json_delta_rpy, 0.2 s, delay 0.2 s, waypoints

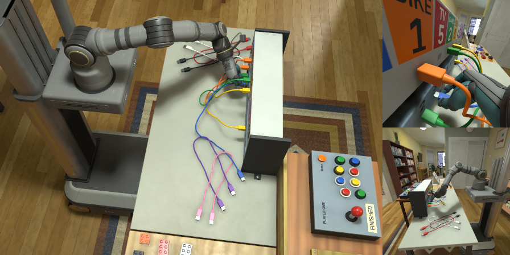R 582 101 91, 59 -1 -81, -2 -100 0, 3, tips 9 28 105, 13 50 106, 5 37 53. Base. Camera 491 -824 1262, -6 51 -86, 99 12 0

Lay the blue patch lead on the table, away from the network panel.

{"arm": {"position": {"x": 8.9, "y": 2.0, "z": 1.2}, "rotation": {"roll": -0.1, "pitch": -0.4, "yaw": -5.7}, "grip": 0.00, "thumb": {"thumb_x": 8.0, "thumb_y": 36.1, "thumb_z": -19.0}, "index": {"index_x": 8.0, "index_y": -36.1, "index_z": -22.0}, "middle": {"middle_x": 0.0, "middle_y": 1.0, "middle_z": -0.1}}, "base": {"forward": 0.1, "left": 0.0, "turn_left": 0.0}}
